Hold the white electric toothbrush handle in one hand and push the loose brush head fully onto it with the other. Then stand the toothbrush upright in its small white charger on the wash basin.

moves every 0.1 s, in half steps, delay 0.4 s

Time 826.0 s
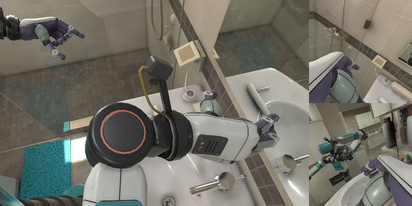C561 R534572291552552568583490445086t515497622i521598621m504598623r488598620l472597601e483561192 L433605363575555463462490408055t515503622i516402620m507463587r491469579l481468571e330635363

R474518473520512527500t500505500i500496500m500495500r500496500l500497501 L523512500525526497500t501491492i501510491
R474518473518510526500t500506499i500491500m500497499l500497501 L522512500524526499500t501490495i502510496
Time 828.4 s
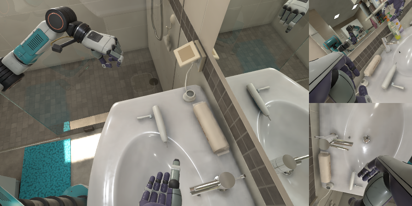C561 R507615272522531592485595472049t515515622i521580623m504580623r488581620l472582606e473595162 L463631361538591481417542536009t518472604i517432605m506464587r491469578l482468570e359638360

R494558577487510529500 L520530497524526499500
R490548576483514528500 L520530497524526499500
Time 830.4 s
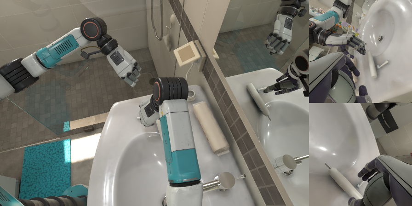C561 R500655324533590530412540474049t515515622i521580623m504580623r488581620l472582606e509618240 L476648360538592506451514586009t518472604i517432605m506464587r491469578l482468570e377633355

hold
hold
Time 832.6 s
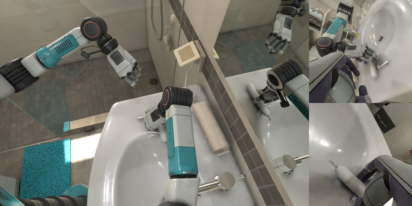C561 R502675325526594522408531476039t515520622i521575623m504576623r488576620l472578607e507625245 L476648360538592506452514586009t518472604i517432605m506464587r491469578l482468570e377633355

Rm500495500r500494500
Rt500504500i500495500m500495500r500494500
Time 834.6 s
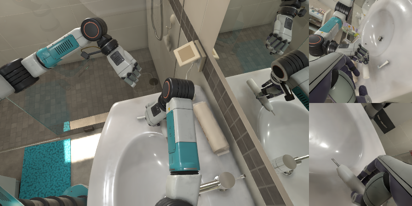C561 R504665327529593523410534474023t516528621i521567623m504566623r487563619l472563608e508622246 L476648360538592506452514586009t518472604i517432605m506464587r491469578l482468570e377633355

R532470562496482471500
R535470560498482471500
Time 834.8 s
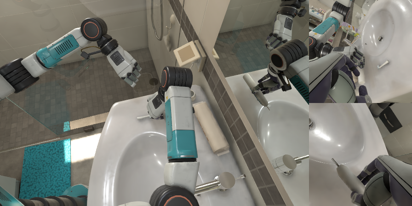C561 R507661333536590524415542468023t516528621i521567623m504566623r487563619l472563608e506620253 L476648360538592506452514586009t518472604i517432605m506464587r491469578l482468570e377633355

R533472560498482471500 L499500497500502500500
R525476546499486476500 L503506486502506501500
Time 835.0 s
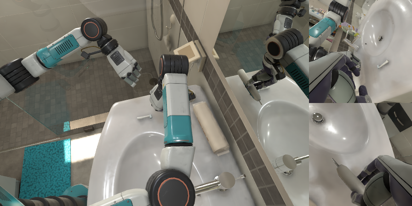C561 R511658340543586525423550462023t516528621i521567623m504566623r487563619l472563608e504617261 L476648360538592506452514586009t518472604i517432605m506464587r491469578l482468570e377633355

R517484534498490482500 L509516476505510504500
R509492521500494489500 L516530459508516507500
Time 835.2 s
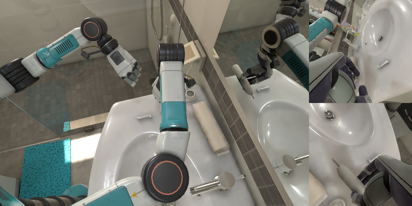C561 R515655347551582527431557456023t516528621i521567623m504566623r487563619l472563608e501614269 L476648360538592506452514586009t518472604i517432605m506464587r491469578l482468570e377633355

L519538445510522508500
R500498500t499516495r501498500 L521540440512524507500
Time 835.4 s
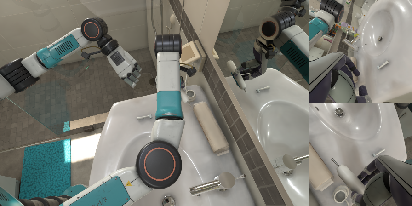C561 R519652353557577530440563451023t516528621i521567623m504566623r487563619l472563608e498611275 L476648359538592506453514587009t518472604i517432605m506464587r491469578l482468570e378633355

L522540442512524507500
L518532453508520507500e529494481
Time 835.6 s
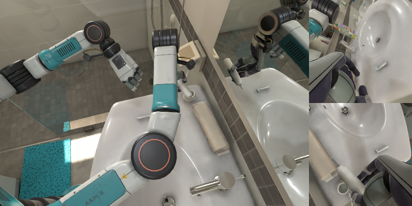C561 R521650356560574531445566449023t516528621i521567623m504566623r487563619l472563608e495609279 L477651356537593506457511589009t518472604i517432605m506464587r491469578l482468570e379633354

L511520466505512504500e517488494
L505508482504506501500
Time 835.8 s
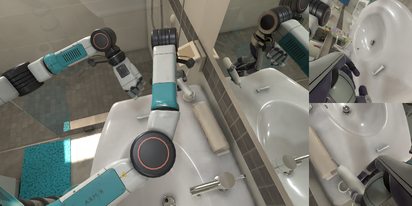C561 R521650357560573531446567449023t516528621i521567623m504566623r487563619l472563608e495609280 L479656350534594507464506593009t518472604i517432605m506464587r491469578l482468570e382634352

R498498499 L500502494
hold
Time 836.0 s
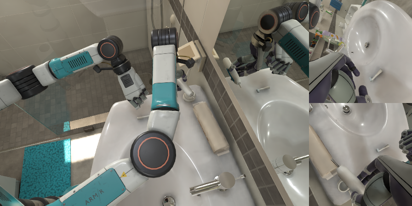C561 R521650357560573531446567449023t515527621i521566623m504566623r488563620l472563608e495609280 L482660344532594508473501596009t518472604i517432605m506464587r491469578l482468570e386634349

hold
L501498498
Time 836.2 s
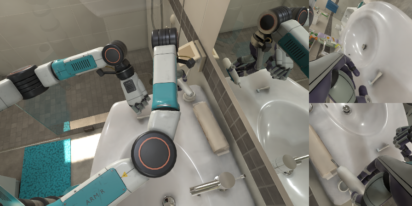C561 R521650357560573531446567449023t515527621i521566623m504566623r488563620l472563608e495609280 L482662341531595508476499597009t518472604i517432605m506464587r491469578l482468570e388633348

hold
hold
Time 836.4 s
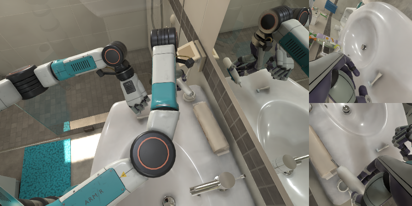C561 R521650357560573531446567449023t515527621i521566623m504566623r488563620l472563608e495609280 L482662341531595509477499597009t518472604i517432605m506464587r491469578l482468570e388632348

hold
R497498501
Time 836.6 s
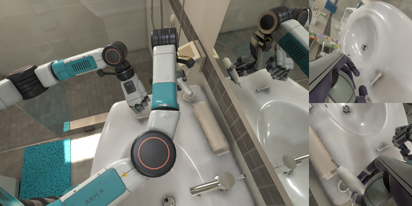C561 R521650357560573531446567449023t515527621i521566623m504566623r488563620l472563608e495609280 L483662341531595508477499597009t518472604i517432605m506464587r491469578l482468570e388632348

Rr500496499
R497498501
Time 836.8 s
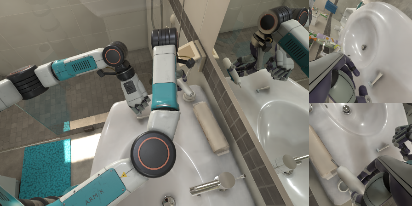C561 R521650357560573531446567449023t515527621i521566623m504566623r488563620l472563608e495609280 L483662341531595508477499597009t518472604i517432605m506464587r491469578l482468570e389632348

hold
L501506498
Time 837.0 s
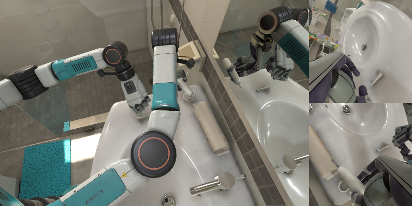C561 R521650357560573531446567449023t515527621i521566623m504566623r488563620l472563608e495609280 L483662341531595508477499597009t518472604i517432605m506464587r491469578l482468570e389632348

L500518494499498502500e498494506
L502534488498496506500e499498502
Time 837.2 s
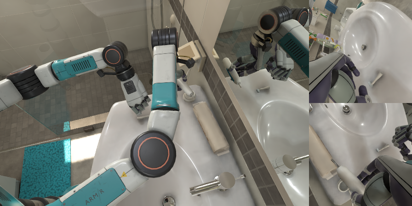C561 R521650357560573531446567449023t515527621i521566623m504566623r488563620l472563608e495609280 L483662341531595508477499597009t518472604i517432605m506464587r491469578l482468570e389632348

L503546486497496507500e503510493
L503554482497496507500e502510494
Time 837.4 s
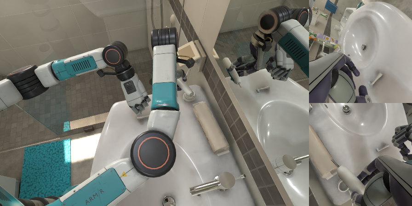C561 R521650357560573531446567449023t515527621i521566623m504566623r487563620l472563608e495609280 L483662341532595508477499597009t518472604i517432605m506464587r491469578l482468570e389632348

L501548481498496506500e501504498
L502540490e500500500
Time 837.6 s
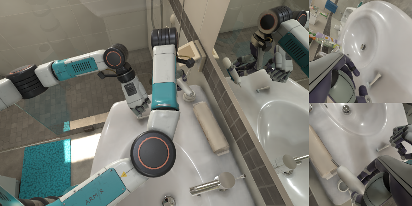C561 R521650357560573531446567449023t515527621i521566623m504566623r487563620l472563608e495609280 L483665340530595508476499597009t518472604i517432605m506464587r491469578l482468570e388632348

R499500504 L500534500e500502500
L499526502e498506499
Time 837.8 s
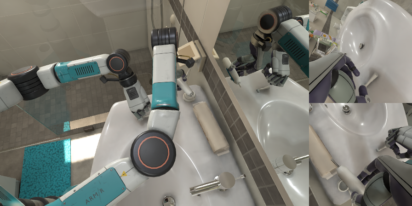C561 R521650357560573531446567449023t515527621i521566623m504566623r487563620l472563608e495609280 L483671338527596507474500597009t518472604i517432605m506464587r491469578l482468570e389633348

L498518499
L500510500
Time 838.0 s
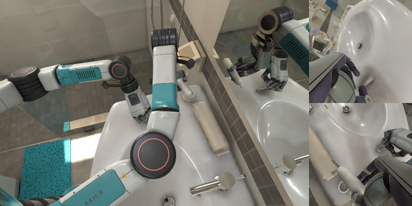C561 R521650357560573531446567449023t515527621i521566623m504566623r487563620l472563608e495609280 L483676336525597507473500596009t518472604i517432605m506464587r491469578l482468570e389634347

L500506500
Li500500501
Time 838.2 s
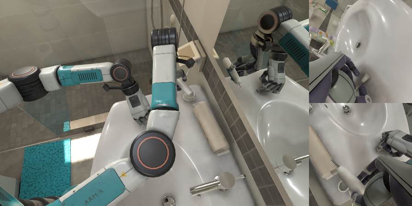C561 R521650357560573531446567449023t515527621i521566623m504566623r487563620l472563608e495609280 L483680336525597507473500596009t518472604i517432605m506464587r491469578l482468570e389634347

hold
hold
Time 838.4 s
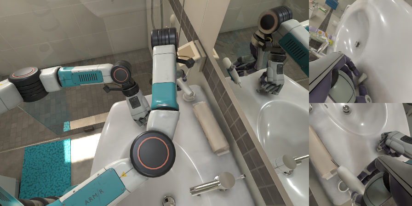C561 R521650357560573531446567449023t515527621i521566623m504566623r487563620l472563608e495609280 L483681336525596507473500596009t518472604i518432604m506464587r491469578l482468570e389634347

Rt501514496i500490498m501495499 Lt500497500i500502501
Rt500513497i500491498m501496499 Lt499495500i500504500
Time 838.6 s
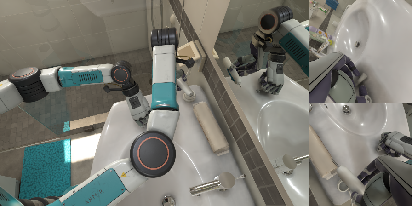C561 R521650357560573531446567449023t515527621i521566623m504566623r487563620l472563608e495609280 L484681336525596507473500596009t518472604i518432604m506464587r491469578l482468570e389635347

Rt500512497
Ri499492498r500497499 Lt500497500i501504500
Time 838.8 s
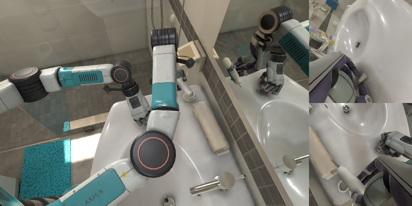C561 R521650357560573531446567449023t515527621i521566623m504566623r487563620l472563608e495609280 L484681336525596507473500596009t518472604i518433604m506464587r491469578l482468570e389635347

Ri499493499m500497499 Li500504500
Rr500498499 Lt500499500
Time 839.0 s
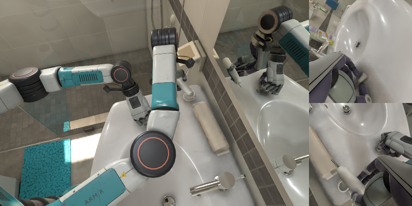C561 R521650357560573531446567449024t515527622i521566623m504566623r487563620l472563608e495609280 L484681336526596507473500596007t518471604i518433604m506464586r491469578l482468570e389635347

R500498500t500512497 Lt500498500i500504500
R501500498i500493498 Lt500497500i500504500
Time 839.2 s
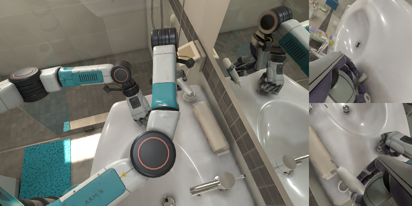C561 R521650357560573531446567449024t515526622i521565623m504566623r487562620l472563608e495609280 L484681336525596507473500596003t517468604i518436604m506464586r491469578l482468570e389635347

Lt500497500
R501498498r501499500 Lt500497500i500504500
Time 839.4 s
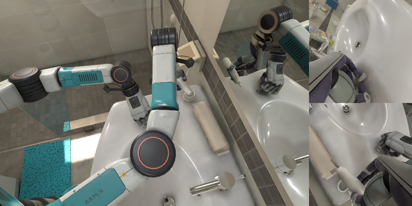C561 R521650357560573532446567449024t515527622i520566623m504566623r487562620l472563608e495609280 L483681336525596507473500596001t518467604i518438604m506464586r491469578l482468570e389635347

Lt500497500
Lt500499500i500500501
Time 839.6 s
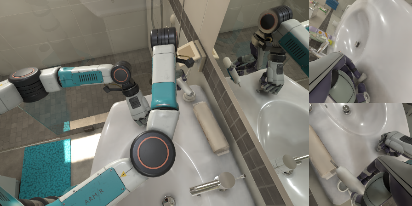C561 R521650357560573531446567449024t515526622i520566623m504566623r487563619l472563608e495609280 L484681336525596507473500596000t517466604i519440603m506464586r491469578l482468570e389635347

Lt500499498i500501499m500500499r500500499
R499500502 L497504503t501497497i501504498m500501496r500501496l501500497
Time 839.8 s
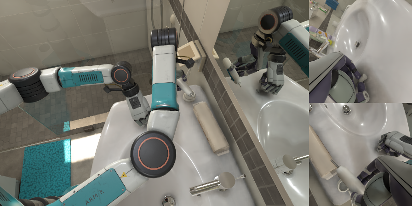C561 R521650357560573531446567449024t515527622i521566623m504566623r487563619l472563608e495609280 L484681336525596507473500596000t517464604i519442603m506464586r491469578l482468570e389635347

Lt501495496i501505497m500502496l502501496
Lt501496498m500502496r500501496
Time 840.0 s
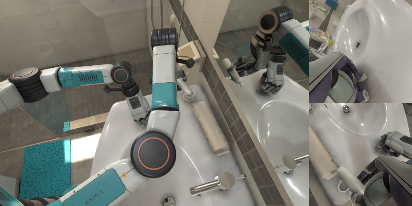C561 R521650357560573531446567449024t515527622i521566623m504566623r488563620l472563608e495609280 L484681336525596507473500596000t517463604i519443603m506464586r491469578l482468570e389635347

Lt500495498i501506497m500502496r500501496l502500496
Lm500502496r500501496l501501496
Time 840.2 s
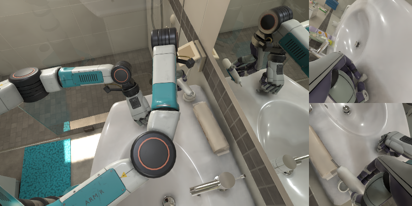C561 R521650357560573531446567449024t515527622i521566623m504566623r488563620l472563608e495609280 L484681336525596507473500596000t517463604i519442603m506464586r491469578l482468570e389635347

Rt501511497r500497499 L499496502m500501496r500501496l501501496
L499490502t501495498m500501496r500501496l501501496
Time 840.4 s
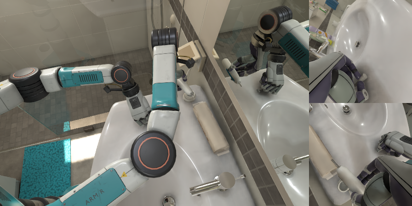C561 R521650357560573531446567449024t515527622i521566623m504566623r488563620l472563608e495609280 L484681336525596507473500596000t518462603i519443603m507465583r491469576l482468568e389635347

L498474499i501506497m500501496r500501496l501500497
L495454496503500499500t501494497m500501496r500501496l501500497
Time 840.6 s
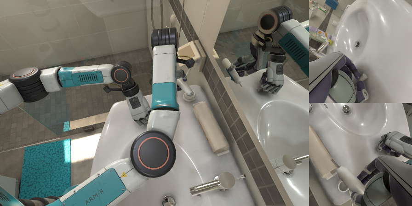C561 R521650357560573531446567449024t515527622i521566623m504566623r488563620l472563608e495609280 L484681336525596507473500596000t517462603i519444602m507466581r492470574l483469565e389635347

L487450495508504497500m500501496r500501496
L476464491516508491500
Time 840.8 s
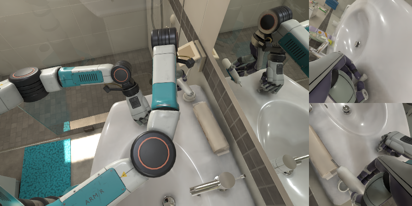C561 R521650357560573531446567449024t515527622i521566623m504566623r488563620l472563608e495609280 L483681336525597507473500596000t517462603i519444603m507467578r492471572l483470562e389635347

L467478485524510488500m500500497r500500496l500499499
L461486483527512485500e451490533
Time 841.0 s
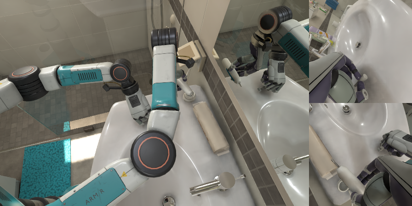C561 R521650357560573531446567449024t515527622i521566623m504566623r488563620l472563608e495609280 L483677336525596507473500596000t518462604i519444603m507468576r492471569l484470560e389634347

R499500502 L459492484527514485500
R499500502t502511497r500499500 L458492486527514485500m500499498r500499497
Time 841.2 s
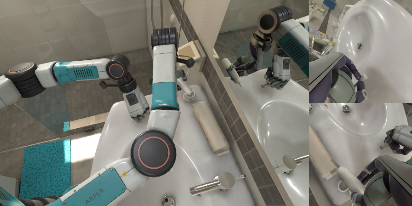C561 R521650357560573531446567449024t515527622i521566623m504566623r488563620l472563608e495609280 L482672336527596511475496597000t517462604i519444603m507468574r492472568l484470558e387631350

R500498500 L460492487527514485500
L461492485527514485500
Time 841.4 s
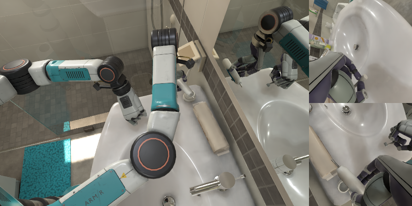C561 R521650356561573531446567449024t515527622i521566623m504566623r488563620l472563608e495609280 L479670334532593517478490597000t517462604i519444603m507468573r492472567l484470558e382631353

L459492484527512485500
L460492482529514485500
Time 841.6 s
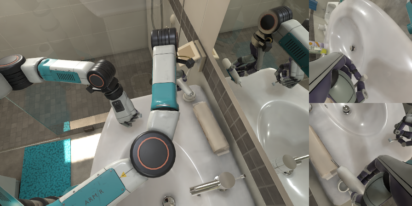C561 R521650357560573531446567449024t515527622i521566623m504566623r488563620l472563608e495609280 L473669332540587527483478596000t517462604i519444603m507468571r492472565l483469557e376630356

L460494482529514485500
L461494485527514485500
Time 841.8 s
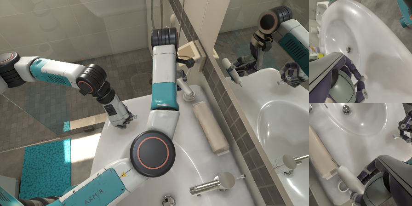C561 R521650357560573531446567449024t516527622i521566623m504566623r488563620l472563608e495609280 L469668331547581534486469594000t517462604i519444603m507467570r492471565l483469557e371629359

L471492487527512487500
L490488492528512487500
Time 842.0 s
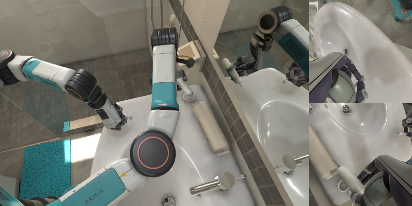C561 R521650357560573531446567449024t516527622i521566623m504566623r488563620l472563608e495609280 L465667330554574540488459591000t517462604i519444603m507467570r492471564l483469557e366629361

L518484498529512485500
L545480505529512485500
